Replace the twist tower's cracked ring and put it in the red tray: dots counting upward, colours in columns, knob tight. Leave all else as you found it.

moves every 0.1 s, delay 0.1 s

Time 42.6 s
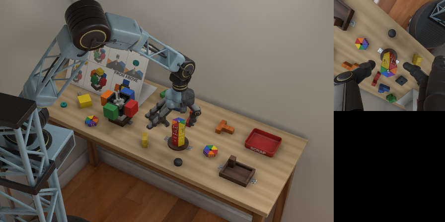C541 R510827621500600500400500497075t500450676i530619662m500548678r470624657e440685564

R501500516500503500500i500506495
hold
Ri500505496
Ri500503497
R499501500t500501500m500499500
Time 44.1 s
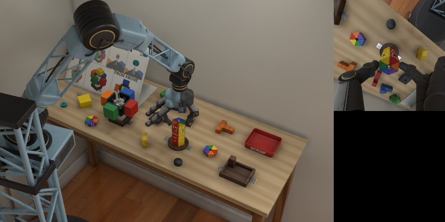C541 R510835625500600500400500500050t500462676i530621660m500535678r470623658e445688568

Rt500514497i500492506m500479494r500492506
R500495500t500513497i500492506m500481495r500492506
R500485500t500511498i500492505m500483496r500492506
R501473500500501500500i500492505m500484496r500492505
R502462500t500510498i500492505r500492505
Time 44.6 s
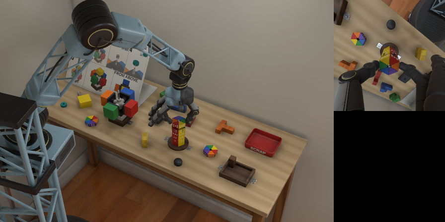C541 R510830625500600500400500501048t500462675i530609669m500534678r470611667e442686567

R507457501500502500500i500492505m500485497r500492505
R515458501500505500500t500509499i500492505r500492505
R526466501500508500500i500492504m500486497r500492504
R537476501500510500500r500492504
R545487502500511501500t500508498m500487497r500493503
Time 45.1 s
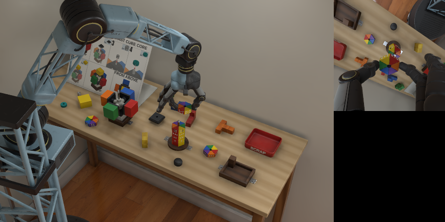C541 R517812625500600500400500509049t500462676i530599675m500534678r470600673e437682567

R550500502500511500500t500507498i500497501m500489497
R551513502500510500500m500489498
R548524501500510499500t500506499m500490498r500499501
R544533501500511499500t500507499m500489498
R539541501500511499500e537535507
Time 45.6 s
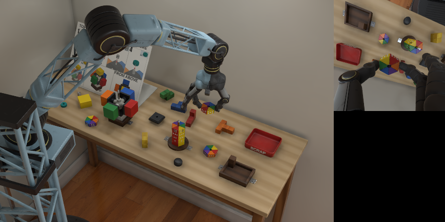C541 R543818626499600500404499529049t500462676i530595676m500535678r470595676e456697571

R533547501500511499500e535535507
R526552501500510499500
R519554501500510499500
R513556501500510499500
R509554500500509499500
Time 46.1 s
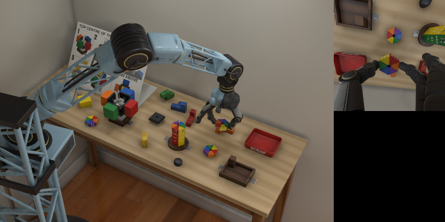C541 R556843627499600500411499546049t500462676i530595676m500535678r470595676e472714575

R505548500500506498500
R501538500500504499500t500506499m500490498
R499525500
R500514500
R499506500
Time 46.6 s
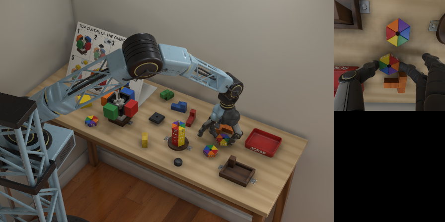C541 R557860627499600500415499552049t500462676i530595676m500535678r470595676e478723578

hold
hold
hold
R500500500t500504499m500494499
Rt500501500m500499500
Rt500499500m500501500
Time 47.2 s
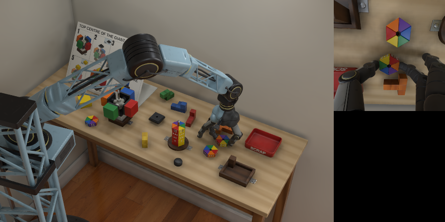C541 R557861627500600500414500552050t500462676i530595676m500535678r470595676e478723578

R500500500
Rt500499500m500501500
Rt500498500
Rt500495500m500504500
Rt500492500i500514493m500508500r500514493
R500496500t500490500i500517491m500511500r500520489
R499482500i500517490r500519488
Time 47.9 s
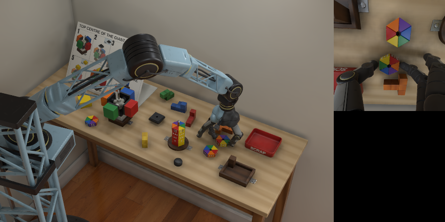C541 R557861627500600500414499552066t500454676i530605671m500543678r470606671e478723578

R496466500500502499500i500516489r500515489
R485456499500506499500i500513490r500512491
R472456499500511500500i500510492
R459461499500515501500r500505496
R451466498500516501500
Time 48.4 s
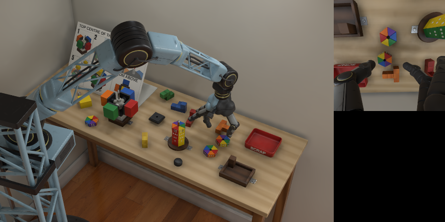C541 R548842626501600501422500563075t500450676i530624658m500548678r470624658e466706577

R446472498500517501500
R444476497500517501500e458462500
R443480498499517501500e458465501
R443485498499516501500
R450493498500513501500
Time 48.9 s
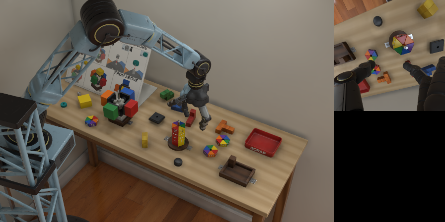C541 R520830625501600500443501582075t500450676i530625657m500548678r470625657e444687578

R461500498500510502500
R479502499500506502500
R492502501500502501500
hold
hold
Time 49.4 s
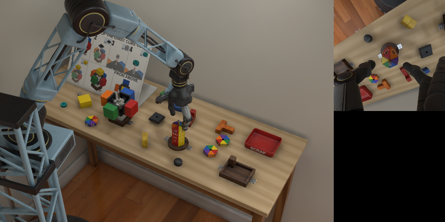C541 R509831624500600500451500587075t500450676i530625657m500548678r470625657e438683579

R500501500t500501500m500499500
R500508501t500504500m500496500
R500516501t500507500m500493500
R500520501t500510500m500490500
R500518500t500511500m500489500
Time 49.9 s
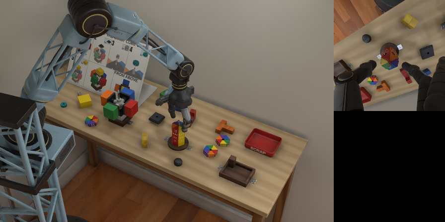C541 R509836625500600500451500587063t500455676i530625657m500542678r470625657e441685579

R500512499t500506499i500499501m500492498r500499501
R500508500t500501500i500500499m500499500r500500499
Rt500502500m500501500
R500501500t500503500m500496500r500500499
Rt500510498i500499500m500485496r500499500
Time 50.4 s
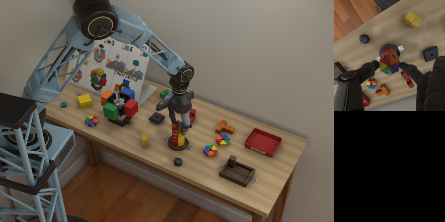C541 R510840625500600500451500587052t500462676i530620661m500537678r470620661e443686580

Rt500515496i500497502m500475493r500497502
Rt500515496i500495504m500476493r500495504
R500493500t500513497i500495504m500479495r500495504
R500481500t500512498i500497502m500481496r500497502
R500469500t500511498i500497502m500482496r500498502
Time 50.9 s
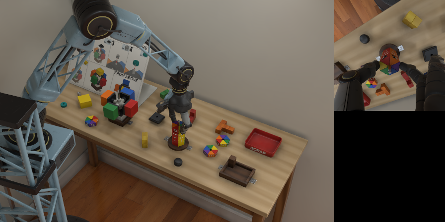C541 R510837625500600500451500587048t500463675i530611668m500535678r470611668e441685580

R500461500t500510498m500483496r500498501
R508464499500507500500t500509498i500497502m500485496r500498501
R521473499500519500500t500508498i500497502m500486497
R537486499500533501500m500487497
R551495498500544501500t500507499m500488498
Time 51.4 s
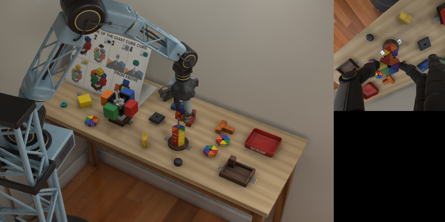C541 R517822624500600500473500596049t500463675i530607671m500535678r470603673e436682580

R558501498500551501500
R560504498500553500500r500505497
R560507498500554500500
R560508497499553499500m500489498e535531520
R560511497499553499500t500507499m500490498
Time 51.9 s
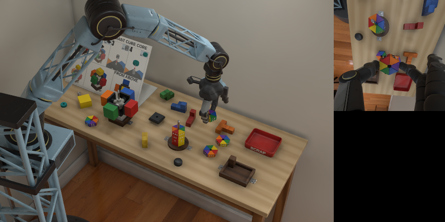C541 R547824624499600500560501580049t500463676i530606671m500535678r470607671e453695590

R559513498500553499500t500506499
R558515499500549499500m500491498
R558516498500541499500
R557519498500528499500
R554521498500513499500t500505499
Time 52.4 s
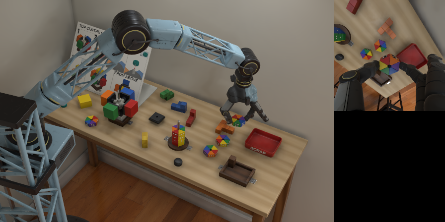C541 R576831623499600500599501516049t500463676i530606671m500535678r470608670e472718599

R549523498
R544526498500500498500
R539528498
R530531498
R521531499
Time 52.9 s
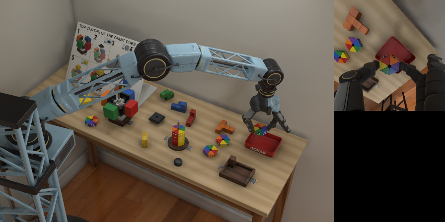C541 R597844623499600500599501512049t500463676i530606671m500535678r470608670e487747600

R510521499
R504509500
hold
hold
hold
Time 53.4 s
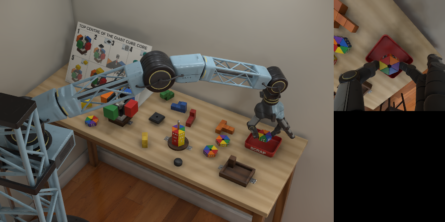C541 R600849622500600500599500513049t500463676i530606671m500535678r470608670e489753600

R495508501
R492516501
R493522501500499500500
R498520500
R499517500
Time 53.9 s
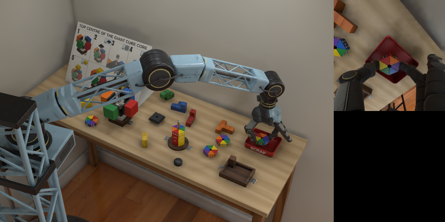C541 R597856623500600500599500514049t500463676i530606671m500535678r470608670e489752600

R500511500
R500505500
hold
hold
hold
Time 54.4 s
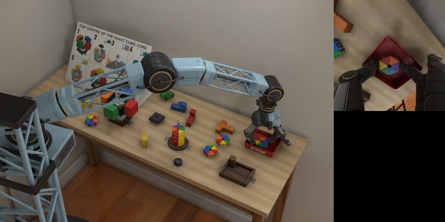C541 R598860623500600500599500514049t500463676i530606671m500535678r470608670e489755600

R499500500t500504499m500494499
Rt500501500m500498500
Rt500499500m500501500
R500500500
Rt500499500m500501500
R500500500t500499500
Rt500497500m500503500
Rt500494500i500506496m500505500r500505496
Rt500495500i500510493r500507495
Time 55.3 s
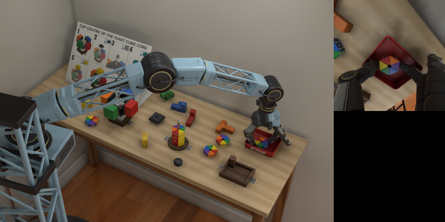C541 R597860623500600500599500514055t500460676i530606671m500538678r470608670e489755600

Rr500513490
R500499500t500499500i500507494m500500499
R500486500t500497500i500506495m500503500r500509493
R499467500t500494500m500507500r500505496
R497454501500503500500t500493500r500505496
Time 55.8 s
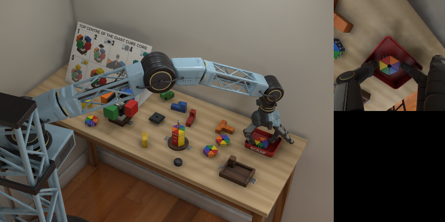C541 R598857623500600500599500514064t500455676i530615665m500543678r470620661e489752600

R493453501500507500500t500495500i500505496
R487458503500513501500i500505496
R481458503500519501500i500505496
R473460505500523500500i500505495
R466462507500524500500
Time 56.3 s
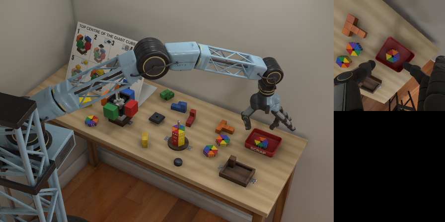C541 R592835623500600500600500493075t500450676i530621660m500548678r470624657e480733602

R459465509500524501500i500504496
R455468509500524501500i500503497
R451473510500524501500i500503497
R447475511499524501500
R445478512499524501500i500503497
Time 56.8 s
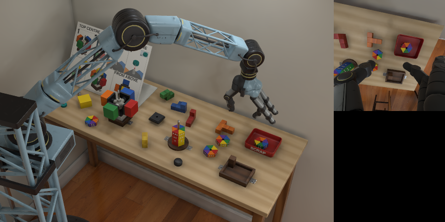C541 R570819628501600501588500452075t500450676i530619662m500548678r470624657e461707607

R444481512500524501500i500503497e455460507
R442484511500524501500i500506495e455464505
R442486511500524501500e455467505
R442488512500524501500i500508493e455470505
R441490513500524501500i500503497e456473504
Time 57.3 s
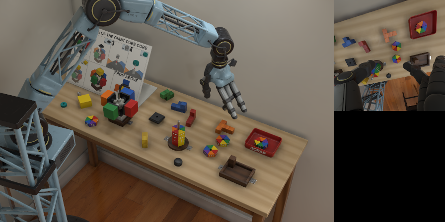C541 R541811633501600501560500420075t500450676i530623659m500548678r470624657e437689610

R441492512499522501500e456475502
R441494513499519501500
R441495513500513501500
R441497512500507501500
R441498512500503501500
